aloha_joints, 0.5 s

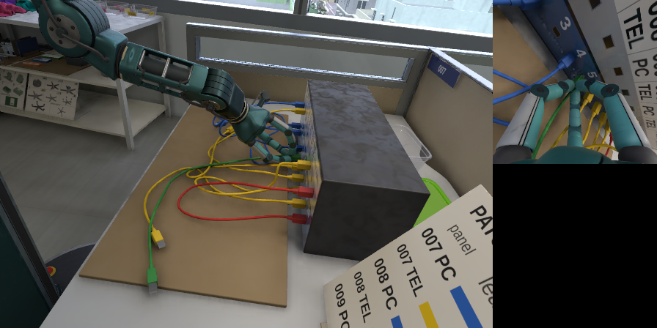R joints 37 8 68 42 -51 29, 501 -263 53, 59 -55 -59, -37 -84 40, 5, tips 0 -10 152, 9 5 151, -10 6 153. Torso joints 762. Base. Camera 35 -687 442, 52 64 -57, 81 -59 7
[0.651, 0.134, 1.193, 0.732, -0.883, 0.503, 0.03, 0.000, -0.010, 0.152, 0.009, 0.005, 0.151, -0.010, 0.006, 0.153, 0.762, 0.000, 0.000, 0.000]

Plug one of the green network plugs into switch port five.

[0.656, 0.176, 1.138, 0.740, -0.877, 0.486, 0.00, 0.000, 0.000, 0.148, 0.001, 0.000, 0.146, 0.002, -0.001, 0.146, 0.762, 0.000, 0.000, 0.000]
